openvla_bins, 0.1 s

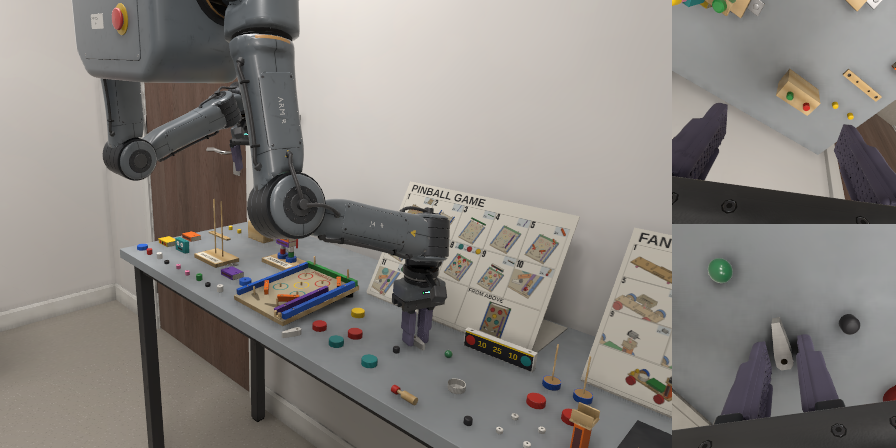R 162 229 1085, -3 96 28, -91 9 -41, 25. L -234 -165 1544, 7 88 47, -94 -9 32, 94. Base. Camera 536, 3 -96 -28

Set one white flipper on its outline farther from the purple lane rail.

128 128 128 129 128 129 0 128 128 128 128 128 128 255 128 128 128
